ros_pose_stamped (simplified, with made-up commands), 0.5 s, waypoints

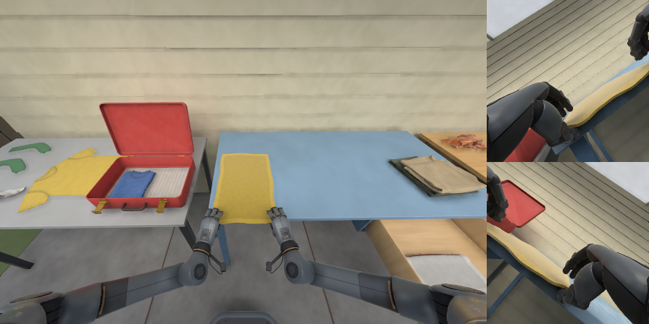R 487 -123 839, 75 14 -65, 63 13 76, 32, tips 17 22 124, 26 71 124, 6 71 125, -15 71 121. L 485 108 836, 75 -14 -64, -63 9 -77, 33, tips 17 -22 124, 26 -71 125, 6 -71 125, -15 -71 121. Base. Head 0 43. Camera 133 0 1507, 73 0 -68, 0 -100 0
right_pose: {position: {x: 0.4870, y: -0.1230, z: 0.8393}, orientation: {x: 0.577, y: 0.700, z: 0.322, w: 0.271}}
right_gripper: {position: 0.0325}
right_thumb: {thumb_x: 0.0166, thumb_y: 0.0220, thumb_z: 0.1235}
right_index: {index_x: 0.0257, index_y: 0.0706, index_z: 0.1245}
right_middle: {middle_x: 0.0056, middle_y: 0.0714, middle_z: 0.1247}
right_ring: {ring_x: -0.0148, ring_y: 0.0714, ring_z: 0.1214}
left_pose: {position: {x: 0.4848, y: 0.1076, z: 0.8365}, orientation: {x: -0.587, y: 0.690, z: -0.329, w: 0.267}}
left_gripper: {position: 0.0331}
left_thumb: {thumb_x: 0.0170, thumb_y: -0.0216, thumb_z: 0.1241}
left_index: {index_x: 0.0258, index_y: -0.0715, index_z: 0.1249}
left_middle: {middle_x: 0.0056, middle_y: -0.0710, middle_z: 0.1248}
left_ring: {ring_x: -0.0147, ring_y: -0.0711, ring_z: 0.1208}
base: {forward: 0.0000, left: 0.0000, turn_left: 0.000}
head: {pan: 0.000, tilt: 0.750}

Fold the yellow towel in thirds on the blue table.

right_pose: {position: {x: 0.4890, y: -0.1250, z: 0.8413}, orientation: {x: 0.578, y: 0.701, z: 0.319, w: 0.268}}
right_gripper: {position: 0.0207}
right_thumb: {thumb_x: 0.0167, thumb_y: 0.0292, thumb_z: 0.1237}
right_index: {index_x: 0.0256, index_y: 0.0653, index_z: 0.1245}
right_middle: {middle_x: 0.0056, middle_y: 0.0646, middle_z: 0.1247}
right_ring: {ring_x: -0.0136, ring_y: 0.0632, ring_z: 0.1214}
left_pose: {position: {x: 0.4868, y: 0.1096, z: 0.8385}, orientation: {x: -0.588, y: 0.692, z: -0.325, w: 0.264}}
left_gripper: {position: 0.0205}
left_thumb: {thumb_x: 0.0168, thumb_y: -0.0280, thumb_z: 0.1235}
left_index: {index_x: 0.0245, index_y: -0.0632, index_z: 0.1249}
left_middle: {middle_x: 0.0056, middle_y: -0.0636, middle_z: 0.1248}
left_ring: {ring_x: -0.0146, ring_y: -0.0647, ring_z: 0.1208}
